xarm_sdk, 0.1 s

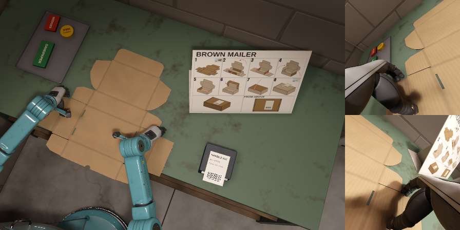R 570 -159 840, -10 4 -99, 91 -41 -11, 73, tips 15 3 125, 21 91 125, 4 92 126. L 583 226 840, -10 -4 -99, -93 -34 11, 73, tips 15 -3 124, 21 -91 125, 4 -92 126. Base. Camera 324 -338 2173, 27 10 -96, 36 -93 0
right.set_servo_cartesian([570.2, -158.7, 839.8, -173.9, 0.0, 65.9])
right.set_gripper_position(651)
right.move_thumb(15.4, 3.0, 124.8)
right.move_index(20.8, 90.9, 125.4)
right.move_middle(4.0, 92.1, 125.6)
left.set_servo_cartesian([583.5, 225.7, 839.8, 173.6, -0.1, -69.9])
left.set_gripper_position(646)
left.move_thumb(15.2, -3.3, 124.3)
left.move_index(21.1, -90.8, 125.3)
left.move_middle(4.4, -91.5, 125.5)
base.move(0.0, 0.0, 0.0)

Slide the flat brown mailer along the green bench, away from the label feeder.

right.set_servo_cartesian([544.6, -142.8, 837.8, -173.1, 0.1, 65.8])
right.set_gripper_position(640)
right.move_thumb(15.5, 3.0, 124.8)
right.move_index(20.8, 90.6, 125.6)
right.move_middle(4.0, 89.4, 125.6)
left.set_servo_cartesian([559.7, 241.2, 837.8, 173.0, 0.0, -69.9])
left.set_gripper_position(642)
left.move_thumb(15.3, -3.1, 124.3)
left.move_index(21.1, -91.0, 125.3)
left.move_middle(4.3, -90.9, 125.3)
base.move(0.0, -0.1, 0.0)
